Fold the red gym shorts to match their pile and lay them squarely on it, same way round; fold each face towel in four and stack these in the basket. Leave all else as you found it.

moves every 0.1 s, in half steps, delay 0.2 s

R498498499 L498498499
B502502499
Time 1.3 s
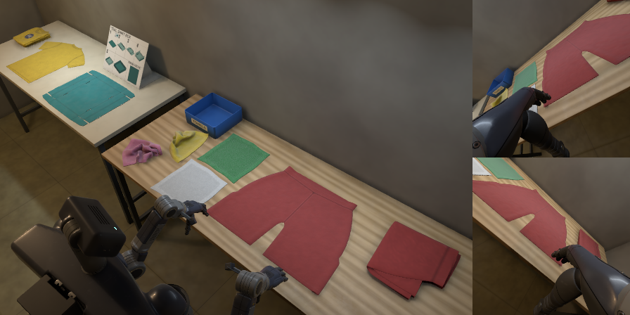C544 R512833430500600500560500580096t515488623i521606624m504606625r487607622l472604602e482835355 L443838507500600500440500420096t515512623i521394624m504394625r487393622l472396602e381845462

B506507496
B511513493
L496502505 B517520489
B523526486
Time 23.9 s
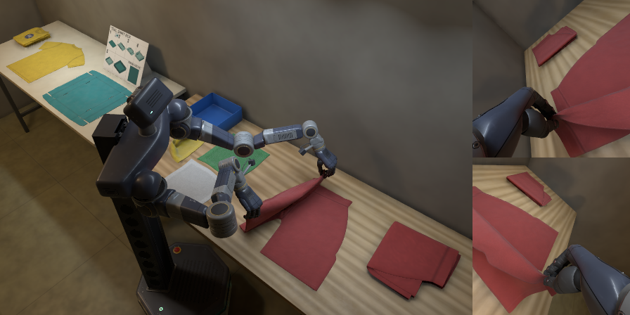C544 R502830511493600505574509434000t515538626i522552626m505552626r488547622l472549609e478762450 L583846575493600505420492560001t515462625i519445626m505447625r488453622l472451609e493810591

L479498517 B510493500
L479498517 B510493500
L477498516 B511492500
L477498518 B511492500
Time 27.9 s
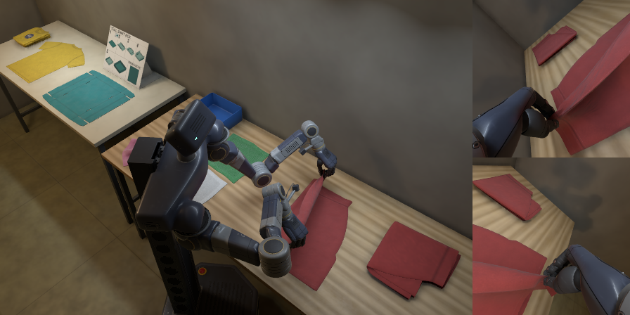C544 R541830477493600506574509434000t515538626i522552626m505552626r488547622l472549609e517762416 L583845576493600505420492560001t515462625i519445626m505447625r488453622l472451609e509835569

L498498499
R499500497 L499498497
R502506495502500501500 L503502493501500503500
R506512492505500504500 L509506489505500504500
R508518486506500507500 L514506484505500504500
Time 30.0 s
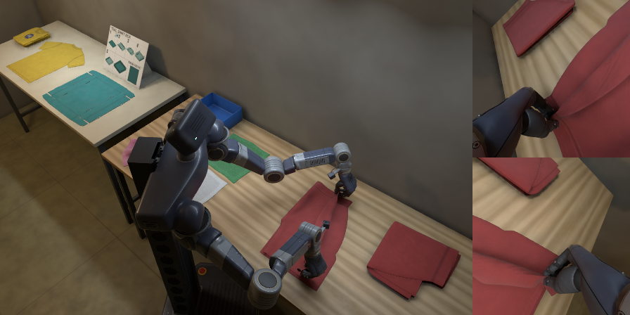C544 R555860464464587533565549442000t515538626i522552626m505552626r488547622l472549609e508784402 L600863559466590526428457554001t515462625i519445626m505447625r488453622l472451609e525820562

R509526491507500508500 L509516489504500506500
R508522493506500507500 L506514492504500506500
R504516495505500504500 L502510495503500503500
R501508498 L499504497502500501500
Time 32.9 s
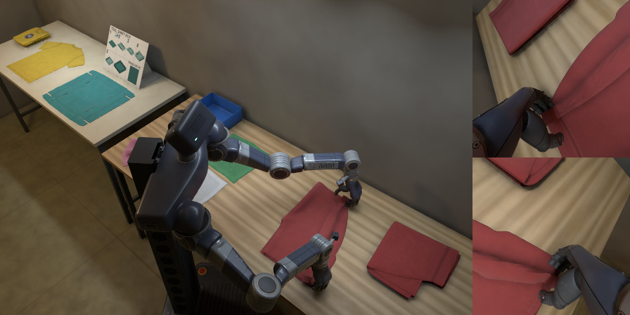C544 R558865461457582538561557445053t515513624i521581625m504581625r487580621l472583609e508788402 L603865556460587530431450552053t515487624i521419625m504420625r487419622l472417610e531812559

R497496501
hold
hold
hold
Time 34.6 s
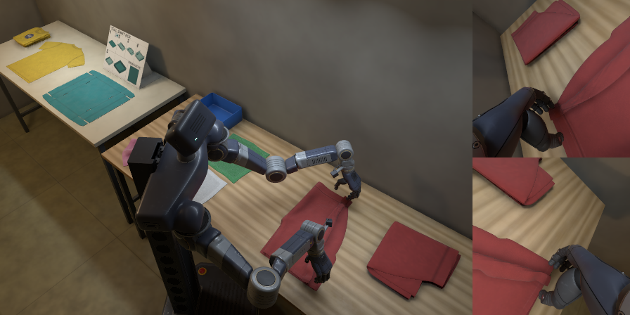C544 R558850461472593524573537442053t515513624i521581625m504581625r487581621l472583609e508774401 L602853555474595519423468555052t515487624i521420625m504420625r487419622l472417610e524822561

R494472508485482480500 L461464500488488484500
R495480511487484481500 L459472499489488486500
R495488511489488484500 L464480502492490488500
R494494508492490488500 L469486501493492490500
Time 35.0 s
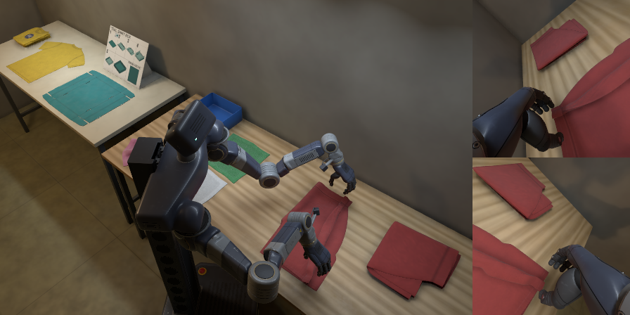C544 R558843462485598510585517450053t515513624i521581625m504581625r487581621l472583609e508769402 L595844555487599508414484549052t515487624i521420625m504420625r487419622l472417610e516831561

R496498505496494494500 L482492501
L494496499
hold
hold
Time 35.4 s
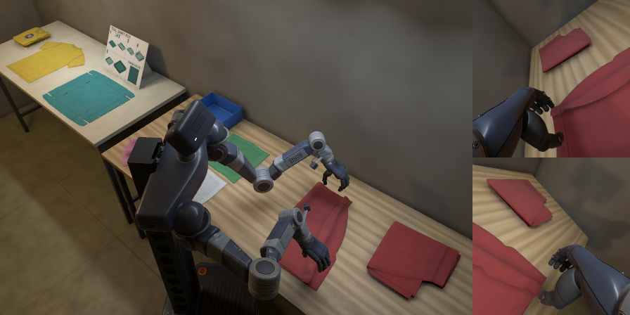C544 R558842463492600504589509455053t515513624i521581625m504581625r487581621l472583609e509768402 L590842555492600504411491545052t515487624i521420625m504420625r487419622l472417610e512834560

hold
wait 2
R497500501 L500498500
hold
R497498501
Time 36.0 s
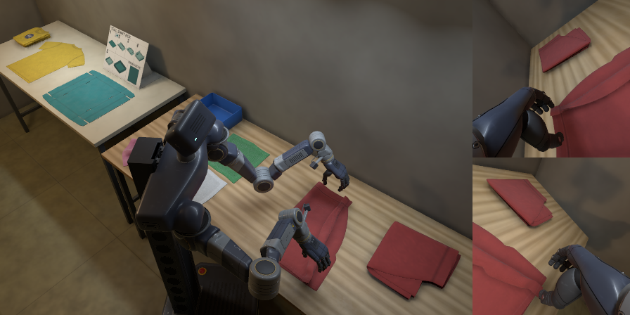C544 R558842463492600505589509455053t515513624i521581625m504581625r487581621l472583609e509768402 L591842555492600504411491545052t515487624i521420625m504420625r487419622l472417610e512834560

L497500501
hold
R496500509 L494500499501502498500
R492502527498498499500e517496521 L485504493499506497500
R490504542498496499500 L478510490498508499500
R488506552499496497500 L474512490500510500500
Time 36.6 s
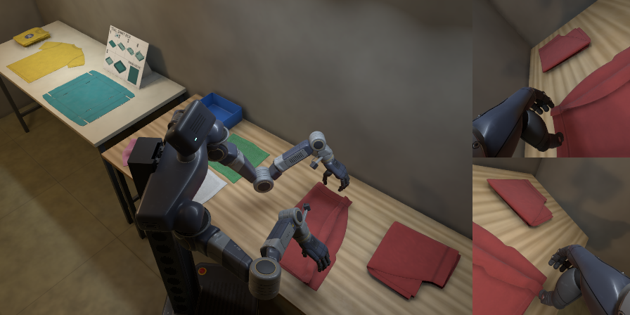C544 R557842465492600504589509455053t515513624i521581625m504581625r487581621l472583609e511768405 L590842555493600504412492547052t515487624i521420625m504420625r487419622l472417610e511835560

R485510557501494498500 L471516487500512500500
R484514561500494500500 L470520484498514499500
R485518559499494497500e531514553 L468524483498514499500
R485524559499494497500e528514550 L468526483499516497500
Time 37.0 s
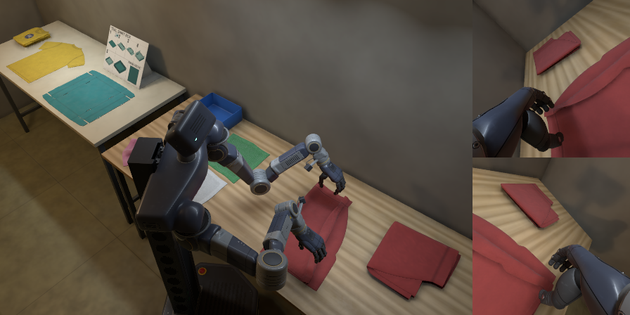C544 R555844476493600504591508458053t515513624i521581625m504581625r487581621l472583609e517771413 L584846552494600504416492554052t515487624i521420625m504420625r487419622l472417610e506839560

R484528554499494497500e524520548 L471530482499516497500
R483530547499492497500e520524544 L473532481498516499500
R484532541e514524537 L474534480498516499500e486504498
R484534530500496500500e510522531 L479534479498514499500
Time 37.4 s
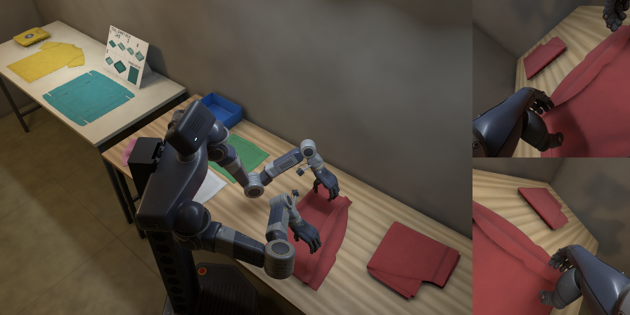C544 R552850489494600502593506463053t515513624i521581625m504581625r487581621l472583609e522775424 L578852548496600504423494564052t515487624i521420625m504420625r487419622l472417610e499843559

R486538522500496500500 L482536481501510498500
R487540518 L484536482501506498500
R489540515 L485534485500504500500
R488540512 L487534485500504500500
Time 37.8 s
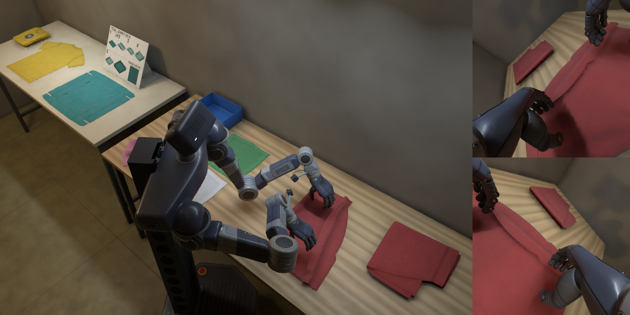C544 R549858496495600502594506466053t515513624i521581625m504581625r487581621l472583609e524781431 L574860544497600504429495571052t515487624i521420625m504420625r487419622l472417610e493846558

R492538507e502520516 L490530489500504500500
R494534504 L491526491
R497522503 L494518493500502500500
R497510501
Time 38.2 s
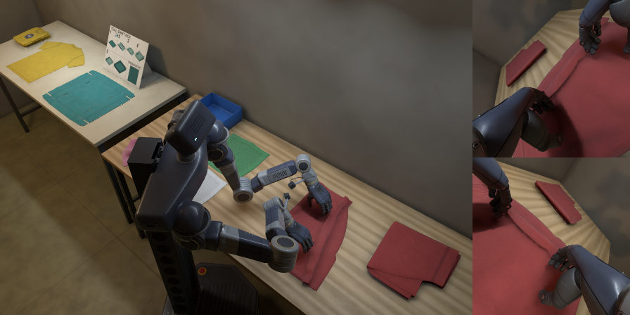C544 R547867498495600502594506466053t515513624i521581625m504581625r487581621l472583609e525786434 L572868541497600504431495573052t515487624i521420625m504420625r487419622l472417610e488847557

hold
hold
hold
hold
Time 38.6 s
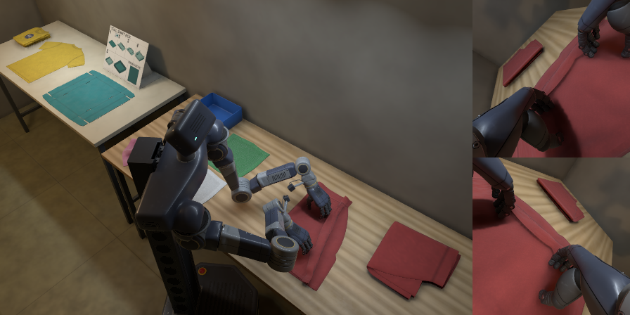C544 R547869498495600502594506466053t515513624i521581625m504581625r487581621l472583609e525787434 L571869541496600504432495573052t515487624i521420625m504420625r487419622l472417610e488847557

hold
R499498497
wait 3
R505498494 L502500495
R514498489 L509500489
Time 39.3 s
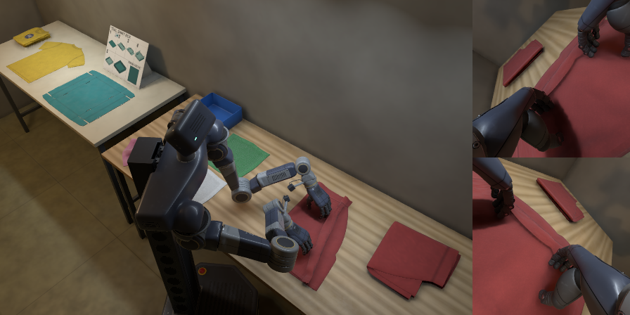C544 R547869498495600502594506466053t515513624i521581625m504581625r487581621l472583609e525787434 L571869541496600504432495573052t515487624i521420625m504420625r487419622l472417610e488847557

R518500484 L515498485
R521500483 L519498482
R522498479e498488486 L522498481
R525498478 L522498479
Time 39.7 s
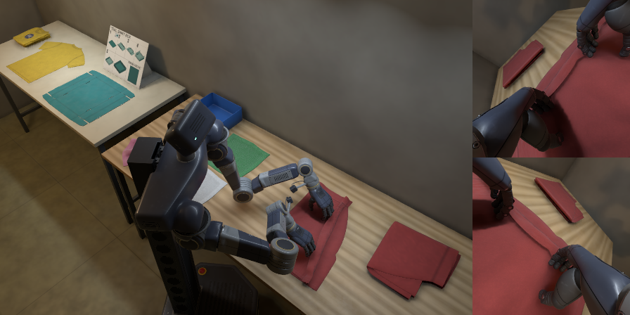C544 R551869495495600502594506466053t515513624i521581625m504581625r487581621l472583609e524786431 L575869538496600504432494573052t515487624i521420625m504420625r487419622l472417610e491846557

R528500475 L524498476
R531498474 L527498475
R532498473 L528498475
R532498473 L529498474
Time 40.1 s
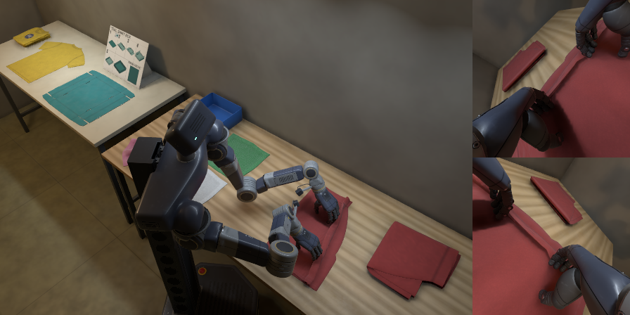C544 R558869490495600502594506466053t515513624i521580625m504581625r487581621l472583609e523784427 L581869533496600504432494573052t515487624i521420625m504420625r487419622l472417610e496844556

R532498473e496490485 L529500474
R532500473 L528500475
R532500473 L528498475
R531498474 L527498475
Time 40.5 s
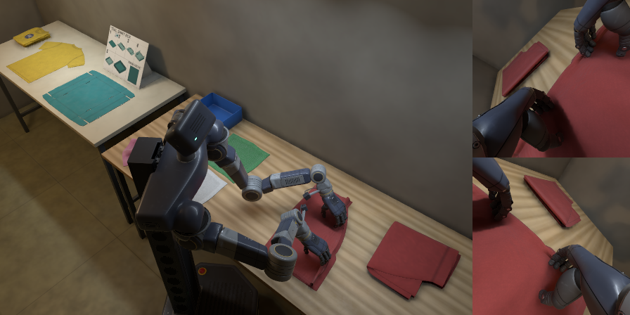C544 R566869484495600502594506466052t515513624i521580625m504580625r487581621l472583609e522783424 L588870527496600504432494573052t515487624i521420625m504420625r487419621l472417610e502841554

R528498475 L526498476
R528500477 L522498479
R524500480e498496495 L522498481
R521498483 L519498482
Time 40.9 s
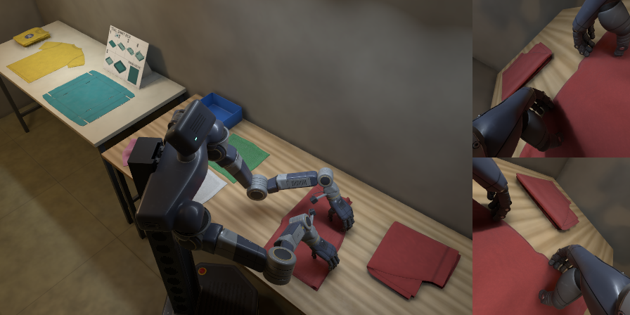C544 R573869478495600502594506466052t515513624i521580625m504580625r487581621l472583609e521783421 L594869522496600504432494573052t515487624i521420625m504420625r487419621l472417610e507838553

R517498486 L515496485
R512498488 L511498490
R506498492 L505500494
hold
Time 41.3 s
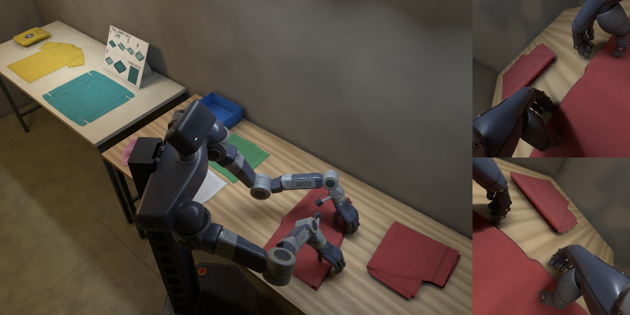C544 R577869475495600502594506466052t515513624i521580625m504580625r487581621l472583609e520783420 L598869519496600504432494573052t515487624i521420625m504420625r487419621l472417610e511835551

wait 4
R497500501 L497498501
hold
hold
R497498501
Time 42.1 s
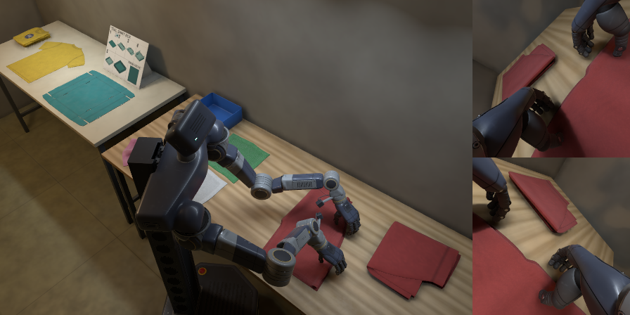C544 R577869475495600502594506466052t515513624i521580625m504580625r487581621l472583609e520783420 L598869518496600504432495573052t515487624i521420625m504420625r487419621l472417610e511835551

hold
L498496499
R497490501 L497490501
R497480501501498498500 L497482501500498500500
R497474501 L497474501
R497472501500498500500e501480498 L496470500500496500500
R496468500 L495468502
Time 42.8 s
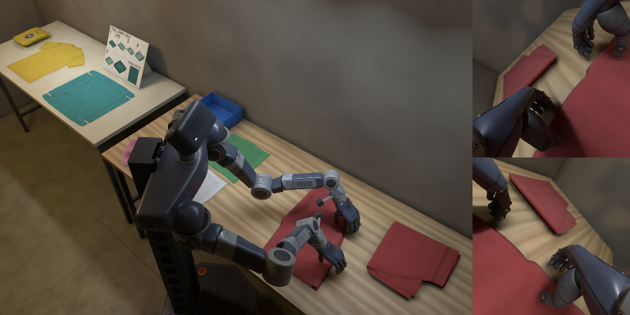C544 R577867475495600502594505467052t515513624i521580625m504580625r487581621l472583609e520781419 L598867518496600504431494573052t515487624i521420625m504420625r487419621l472417610e512835551

R496464500500496500500 L492466503500496500500
R496464498500494500500 L491462505500492500500
R496464498500492500500 L489462504498490499500
R496460498501484498500 L483460508498484499500
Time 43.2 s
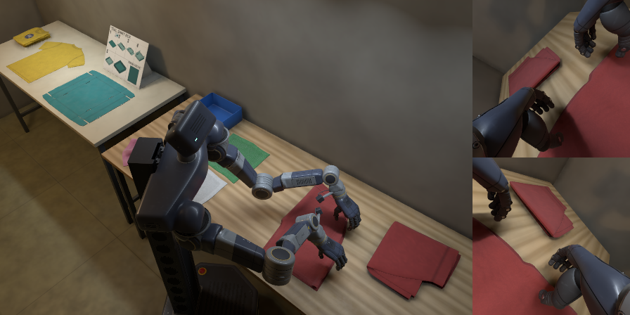C544 R577860475495600502595505469052t515513624i521580625m504580625r487581621l472583609e519776417 L597860519496600504429495570052t515487624i521420625m504420625r487419621l472417610e512835551

R495460498499476497500e487472479 L477462512499476497500
R494460495499474497500e486468478 L471460516499472497500
R494462495501474498500 L462460520500472500500
R494462495501472498500 L455462526500472500500
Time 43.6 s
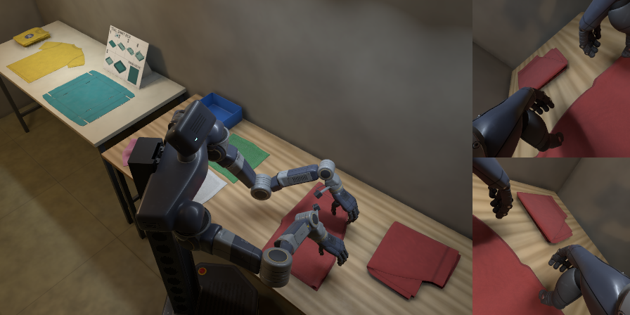C544 R576851475496600501598504482052t515513624i521580625m504580625r487581621l472583609e516770412 L594851521498600502419497559052t515487624i521420625m504420625r487419621l472417610e509836551

R493464492499472497500 L452464529499474497500
R493466490499474497500 L447466531499474497500
R493466492501476498500 L443468534500474500500
R493468492501478498500e479480479 L443470534500476500500
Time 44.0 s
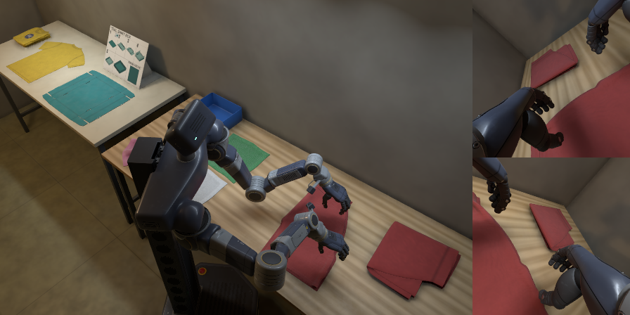C544 R575843473498600500600502503052t515513624i521580625m504580625r487581621l472583609e511765406 L584843527499600501408499540052t515487624i521420625m504420625r487419621l472417610e503840551

R493474492501478498500e480480482 L445472535498478499500
R493476492501480498500 L448476534500482500500
R494478493501484498500 L451480531500484500500
R494482493500486500500 L455484526500486500500
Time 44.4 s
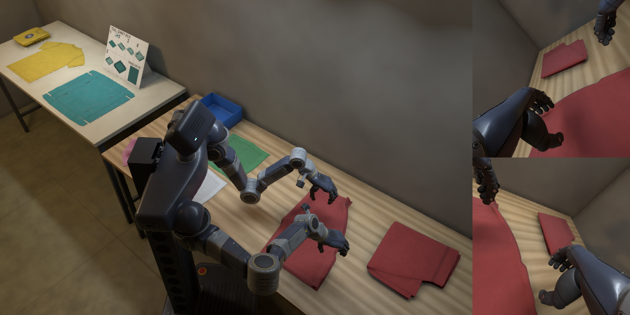C544 R574837471499600500598501521052t515513624i521580625m504580625r487581621l472583609e506761401 L572836534500600500403500523052t515487624i521420625m504420625r487419621l472417610e498844552

R494486493500488500500 L464486521500488500500
R497492497 L479492513500492500500
R497498501500498500500
hold
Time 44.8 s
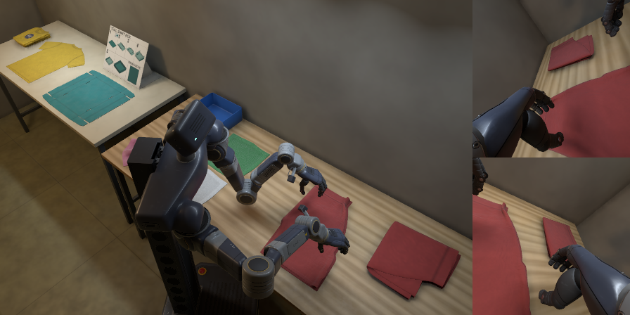C544 R573833469500600500595500530052t515513624i521581625m504580625r487581621l472583609e504760399 L563833539501600500401501513052t515487624i521420625m504420625r487419621l472417610e494845553

hold
L510504513500506500500
R497498501 L519510526500510500500
L527516534502510501500
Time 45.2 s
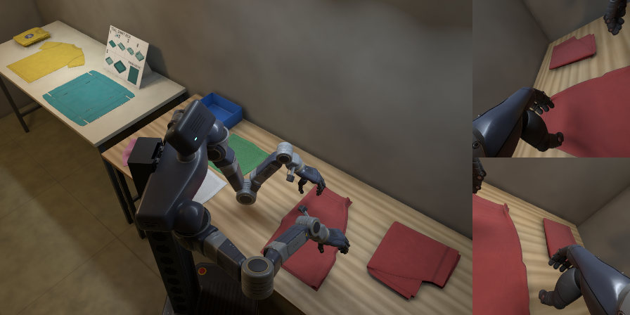C544 R573833469500600500595500531052t515513624i521581625m504580625r487581621l472583609e504760399 L563833540500600500401500513052t515487624i521420625m504420625r487419621l472417610e495845553

L529520537501512503500
L535522540499514502500
L536526542500516500500
L536528542502518501500
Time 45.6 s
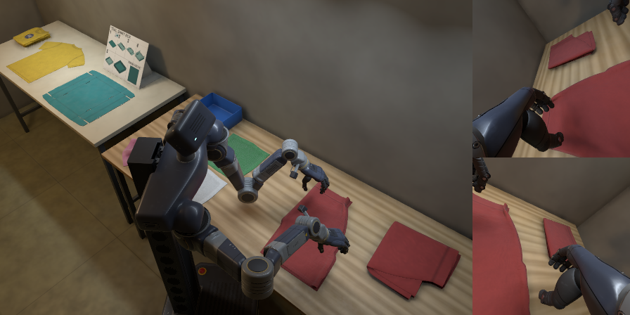C544 R573833470500600500595500531052t515513624i521580625m504580625r487581621l472583609e504760399 L570837547498600500402498522052t515487624i521420625m504420625r487419621l472417610e497844556

L538530543502518501500
L539532541502520501500
L536536538501520503500
L534536533499520502500
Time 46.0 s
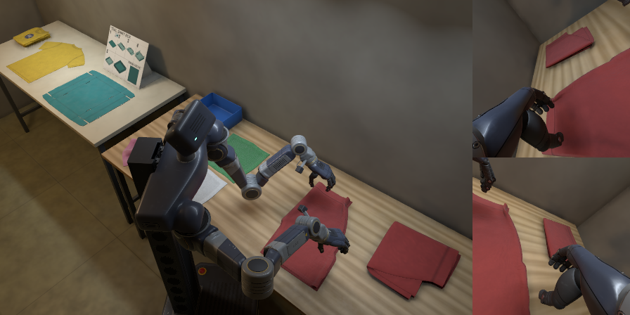C544 R573833470500600500595500531052t515513624i521581625m504580625r487581621l472583609e504760399 L579844557497600502406497535052t515487624i521420625m504420625r487419621l472417610e500842559

L532536527500522500500
L527538523502520501500
L524540520502516501500
L519544515500512500500
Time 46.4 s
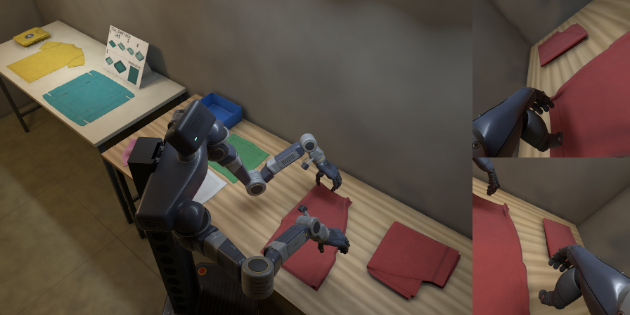C544 R573833470500600500595500531052t515513624i521580625m504580625r487581621l472583609e504760399 L586853564496600502414495550052t515487624i521420625m504420625r487419621l472417610e505839563

L519544511501510498500
L518542508501510498500
L515536505500510500500
L513526499500508500500
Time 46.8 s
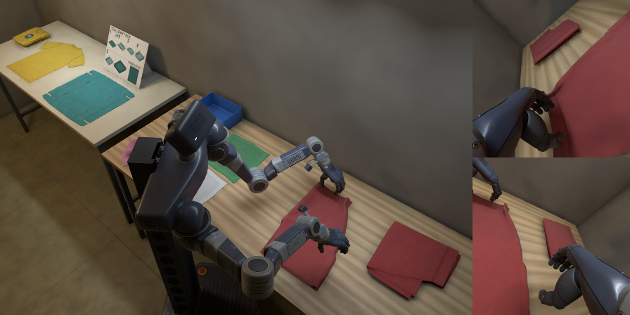C544 R573833470500600500595500531052t515513624i521580625m504580625r487581621l472583609e504760399 L592863567496600503419494558052t515487624i521420625m504420625r487419621l472417610e506838565

L511518494501506498500
L513512490
L515506487
L514502484
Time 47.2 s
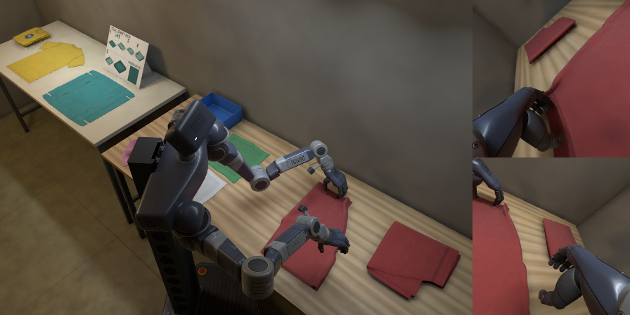C544 R573833470500600500595500531052t515513624i521581625m504580625r487581621l472583609e504760399 L595869567496600504423494563052t515487624i521420625m504420625r487419621l472417610e508837565

L511502485i500499500
L506500492
L502500496
Li500498500
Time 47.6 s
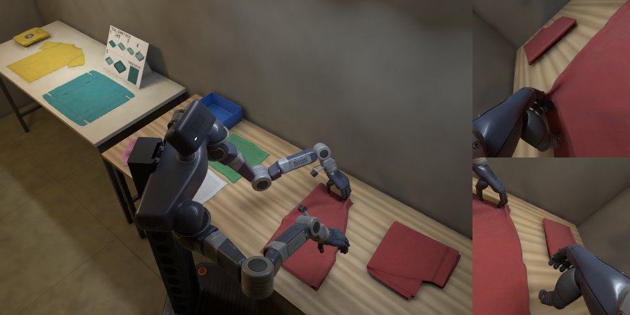C544 R573833470500600500595500531052t515513624i521581625m504580625r487581621l472583609e504760399 L598870564496600504422495563051t515487624i521421625m504420625r487419621l472417610e510836564

Lm500499500
L498500499i499497500
L502500495
L509500491
L512500488m500498500
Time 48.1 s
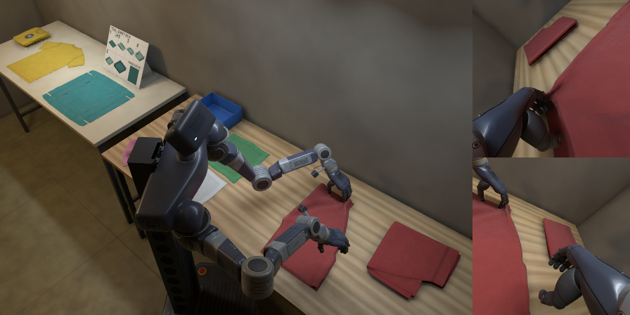C544 R573833470500600500595500531052t515513624i521581625m504580625r487581621l472583609e504760399 L598870563496600504422495563051t515487624i521420625m504420625r487419621l472417610e510835564

L515500485
L519500482i500498501
L520500480
L521500479i501497501m500499501
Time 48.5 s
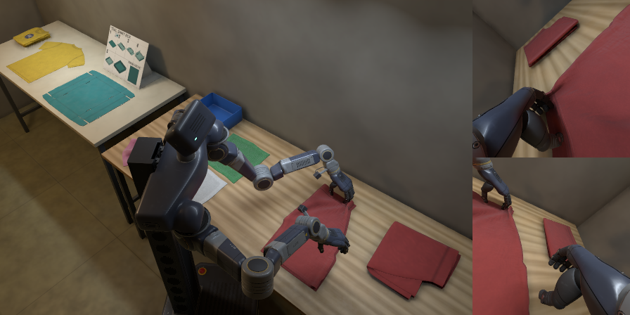C544 R573833470500600500595500531052t515513624i521581625m504580625r487581621l472583609e504760399 L602870560496600504422495563052t515487624i520420625m504420625r487419621l472417610e513833563

L520500480i501497500
L517500481
L516502483
L513500486
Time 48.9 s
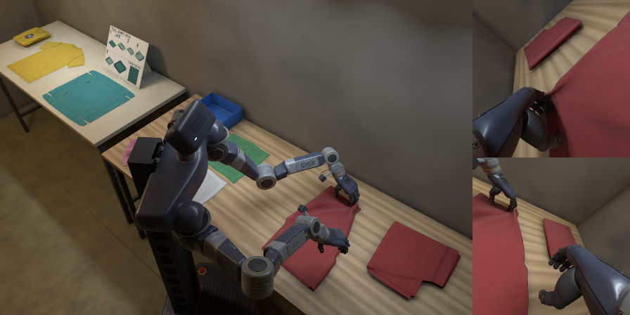C544 R573833470500600500595500531052t515513624i521581625m504580625r487581621l472583609e504760399 L607870556496600504422495563052t515487624i521420626m504419626r487419621l472417610e516830562

L509500489
L505502494
hold
hold
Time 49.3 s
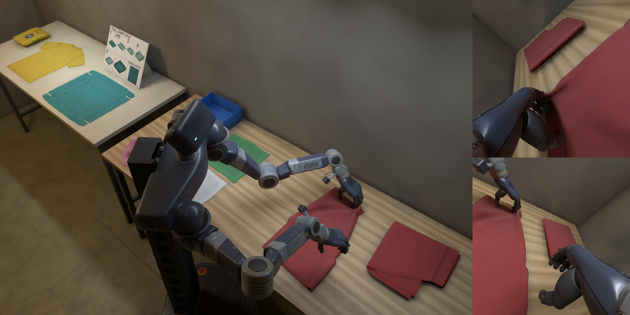C544 R573833470500600500595500531052t515513624i521581625m504580625r487581621l472583609e504760399 L610870553496600504422495563052t515487624i521420626m504419626r487419621l472417610e518829561

hold
L498492499
L498482499500498500500
L496472498
L495466498500498500500i500501499m500501499
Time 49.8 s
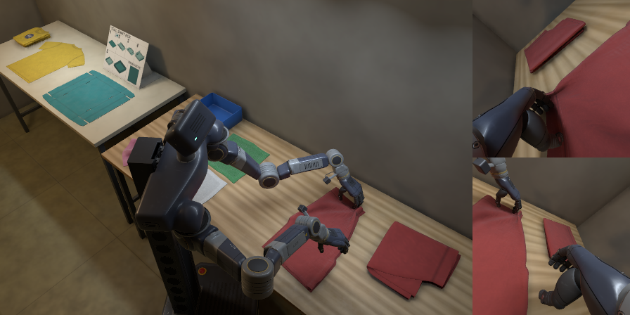C544 R573833470500600500595500531052t515513624i521580625m504580625r487581621l472583609e504760399 L610868553496600504422495562053t515487624i521418626m504419626r487419621l472417610e518828561

L493462497500496500500
L494460495500494500500i500502500
L488460492498490499500
L480458491499484497500
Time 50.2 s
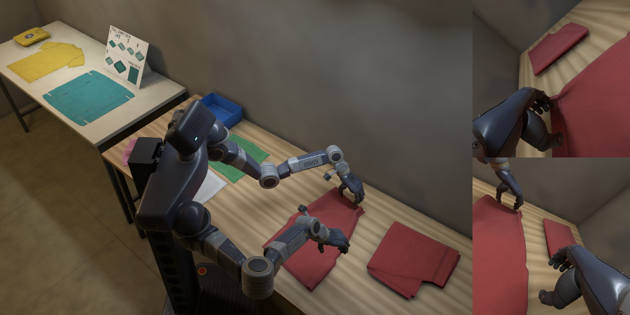C544 R573833470500600500595500531052t515513624i521581625m504580625r487581621l472583609e504760399 L609860552496600503420495560052t515487624i521419625m504420625r487419621l472417610e518828561

L470458489499480497500
L459456484498480499500
L449458482498480499500
L441460480499480497500
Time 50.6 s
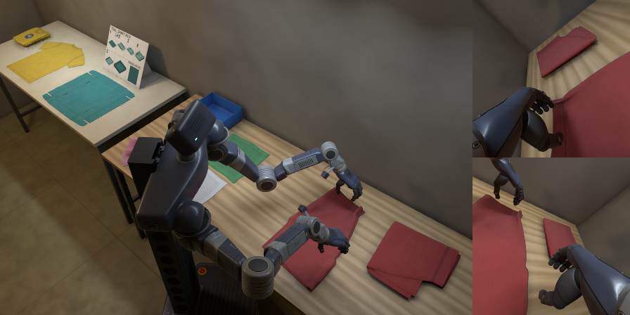C544 R573833470500600500595500531052t515513624i521581625m504580625r487581621l472583609e504760399 L603851549498600502413497548052t515487624i521420625m504420625r487419621l472417610e514833558

L437462479499480497500
L435464478498482499500
L435468480500484500500
L439472479500486500500
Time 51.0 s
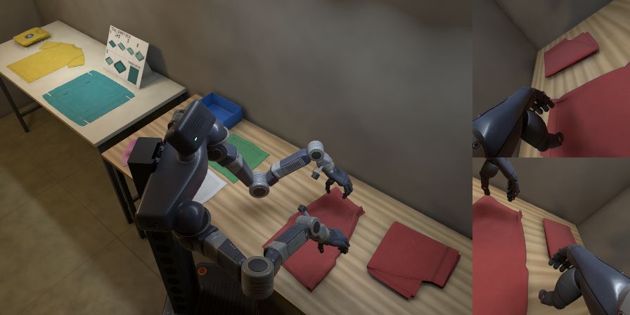C544 R573833469500600500595500531052t515513624i521581625m504580625r487581621l472583609e504760399 L588842544500600500406500533052t515487624i521420625m504420625r487419621l472417610e506839555

L446476483500488500500
L456482487500490500500
L475490493
hold
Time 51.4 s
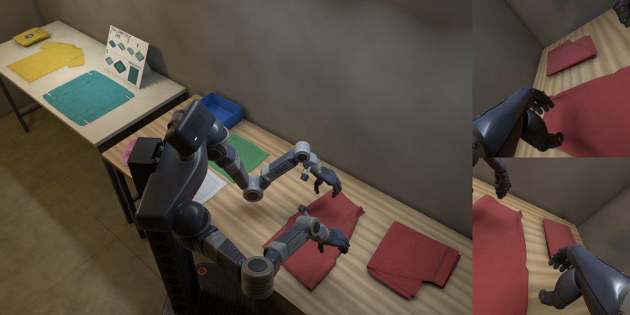C544 R573833469500600500595500531052t515513624i521580625m504580625r487581621l472583609e504760399 L578837541501600500403501525052t515487624i521420625m504420625r487419621l472417610e501842553

L497500501499500502500
hold
L500498500t500496500i500504500m500504500r500504500l500502500
L511502505499504497500t500488500i500512500m500511500r500512500l500510500
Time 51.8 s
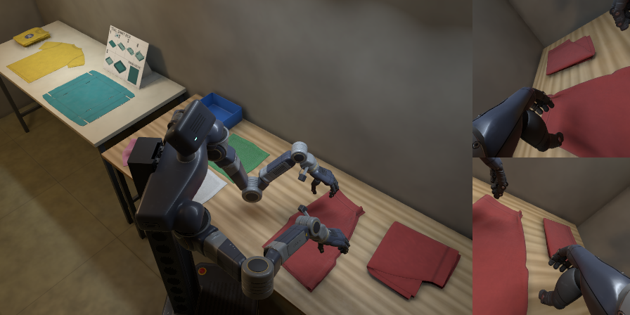C544 R573833470500600500595500531052t515513624i521581625m504580625r487581621l472583609e504760399 L577837540500600500403500524052t515487624i521420625m504420625r487419621l472417610e501842553

L523506508499510497500t500488500i500512500m500511500r500512500
L530510511498512499500t500489500i500513500m500511500r500512500l501510499
L536510514499514497500t500492500i500506500m500504500r500505500l501509499
L539512515499516497500t500497500i500505500m500504500r500505500l500505500
